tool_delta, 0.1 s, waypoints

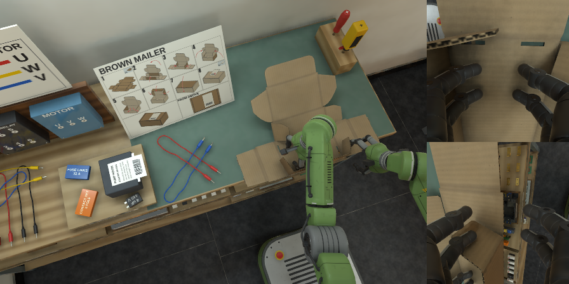R 511 1054 300, -12 91 40, 28 42 -86, 62, tips 18 -39 147, 18 39 147, -18 39 147, -18 -37 146. L 298 1077 304, 0 100 1, -31 -1 95, 43, tips 19 31 145, 18 -27 144, -18 -27 144, -18 28 145. Base. Camera 1092, 0 95 31, 100 0 0

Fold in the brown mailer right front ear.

R456504491500500501501t500500500i500500501m500499500r500497501 L502497513502500500510t500502501i500493503m500494502r500506501 B500500500
